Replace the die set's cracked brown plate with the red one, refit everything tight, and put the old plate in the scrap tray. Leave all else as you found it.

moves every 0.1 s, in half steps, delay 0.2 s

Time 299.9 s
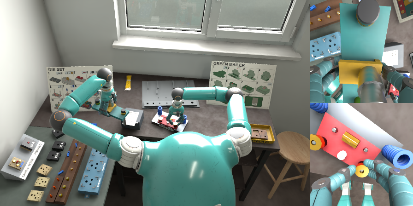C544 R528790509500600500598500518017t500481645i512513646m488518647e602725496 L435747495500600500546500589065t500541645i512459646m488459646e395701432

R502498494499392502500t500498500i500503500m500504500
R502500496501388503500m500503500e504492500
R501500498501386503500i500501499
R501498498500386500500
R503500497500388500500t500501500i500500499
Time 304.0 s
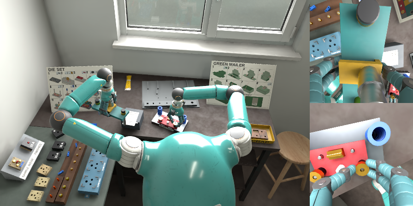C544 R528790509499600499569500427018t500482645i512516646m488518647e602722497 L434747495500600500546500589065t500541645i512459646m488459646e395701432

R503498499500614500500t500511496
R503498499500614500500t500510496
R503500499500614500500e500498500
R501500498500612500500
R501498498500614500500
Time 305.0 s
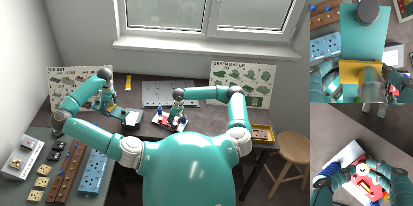C544 R529790508499600500403499475018t500482645i512517646m488517646e602723497 L435747495500600500546500589065t500541645i512459646m488459646e395701433

R499498502501614498500e498498499
R499498502500614500500i500490496
R499498502500612500500
R499498502500612500500e497502501
R501498503501614498500
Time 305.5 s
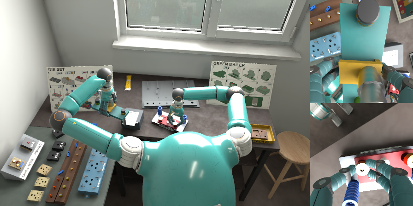C544 R528790508499600499430500571017t500482645i512516646m488517646e602724496 L435747495500600500546500589065t500541645i512459646m488459646e395701432

R501498503501614498500
R501498503501614498500e500502500
R501498503500614500500
R503500503500612500500
R503498503501614498500e500500500
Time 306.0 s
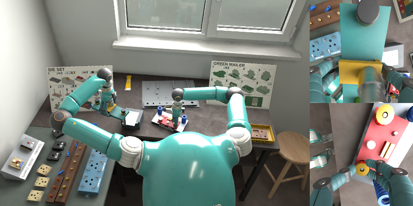C544 R528791508499600499527501596017t500482645i512516646m488517646e602725496 L435747495500600500546500589065t500541645i512459646m488459646e395701432

R503498503501614498500
R503500503501614498500
R504498502500606500500e503504499
R504498502500568500500
hold
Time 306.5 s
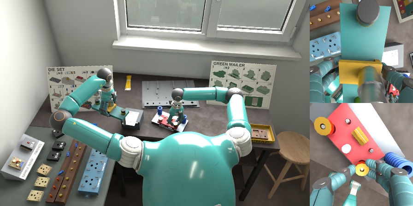C544 R528791508499600500596501528017t500482645i512516645m488517646e602726496 L434747495500600500546500589065t500541645i512459646m488459646e395701432

Ri500492497m500490496
hold
Rt500512495i500494498m500492497
Rt500504498i500498499m500497499
R502498501500488500500t500499500i500501500m500501500
R501498498500450500500t500498500i500502500m500502500
R501500498502412501500t500498500i500503500m500503500e497492501
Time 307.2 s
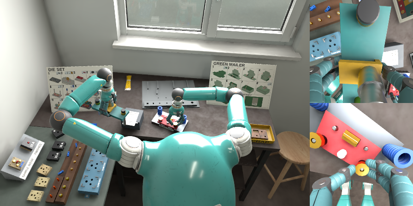C544 R528791508499600500598501519020t500480645i512516646m488517646e602726496 L435747495500600500546500589065t500541645i512459646m488459646e395701432

R501500498502392501500t500497500i500504500m500503500
R502500496500388500500i500503500m500503500
R502500496500386500500m500502500
R502500496500386500500e500494500
R503498499500386500500i500502501m500501500
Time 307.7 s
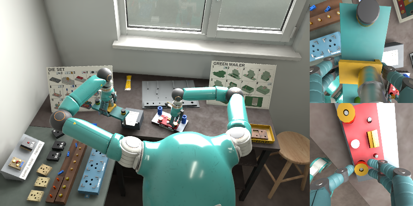C544 R528791508499600500533500594027t500477646i512520646m488522646e602725496 L435747495500600500546500589065t500541645i512459646m488459646e395701432

R503498499499386502500
R503500497499386502500t500499500
R503500499500386500500i500501500e502492501
R503500499502388501500
R502498501502388501500i500501500
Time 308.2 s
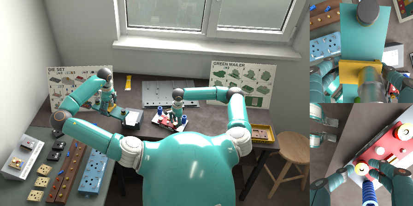C544 R528791508499600500443500582029t500476646i512522647m488523646e602724496 L435747495500600500546500589065t500541645i512459646m488459646e395701432

R502498501500386500500
R502500501500388500500e500492500
R502500501499386502500
R502498501499386502500
R502500501500388500500
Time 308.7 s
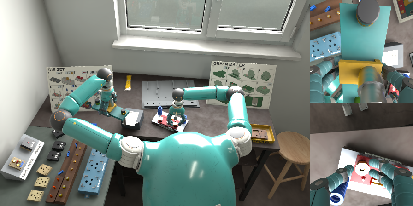C544 R528790508499600500400499492030t500476646i512523646m488523646e602723496 L435747495500600500546500589065t500541645i512459646m488459646e395701432

R502500501502388501500e497494501
R500500500502386501500
R500498500502386501500
R500498500500386500500
R500500500500388500500e497494501
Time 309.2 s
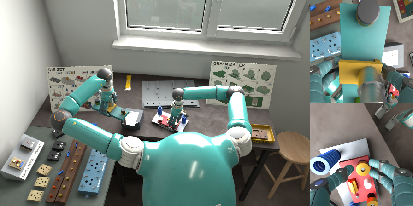C544 R528791509499600500456500410030t500476646i512523646m488523646e602722497 L435747495500600500546500589065t500541645i512459646m488459646e395701432

R498500499500388500500
R498498499499386502500
R498498499499386502500
R501500498502388501500e498494499
R501500498502388501500
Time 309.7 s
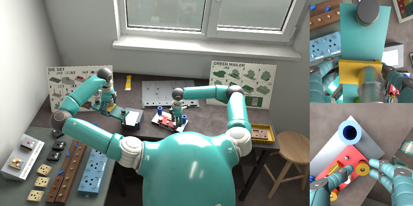C544 R528791509499600499564500423030t500476646i512523646m488523646e602722497 L435747495500600500546500589065t500541645i512459646m488459646e395701432

R499498497500394500500
R501500498500432500500
R500498500
hold
hold
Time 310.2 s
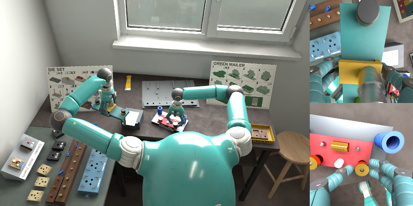C544 R528790509500600500596500474030t500476646i512523646m488523646e601721497 L435747495500600500546500589065t500541645i512459646m488459646e395701432

hold
R501500498t500505500i500495500m500495500
R503500499500502500500
R503500499500508500500t500505500i500495500m500495500
R501500498500518500500t500505500i500495500m500501500
R501500498500548500500t500501500i500495500m500501500
R503500499500580500500i500495500e502498501
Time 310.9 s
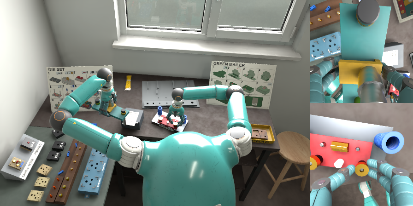C544 R528791509500600500595500469022t500480646i512518647m488519647e601722497 L435747495500600500546500589065t500541645i512459646m488459646e395701432

R503500499500602500500t500505498i500498499m500496499
R501498498500610500500t500512496i500496498m500492498
R501498498500612500500t500515494i500494497m500490497e503498499
R501498498500612500500t500515494i500491496m500489496
R502498496500614500500t500516493i500490496m500488496
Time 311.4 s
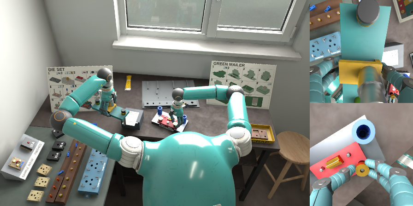C544 R528791509499600500543500410018t500482646i512515646m488519647e602722497 L435747495500600500546500589065t500541645i512459646m488459646e395701432

R499498497500614500500t500514495i500491497m500489497e500500500
R499498497500614500500t500515493i500490496m500489496
R498498499500614500500t500516493m500488496
R498498499500612500500i500489496
R498498499500612500500e500498500
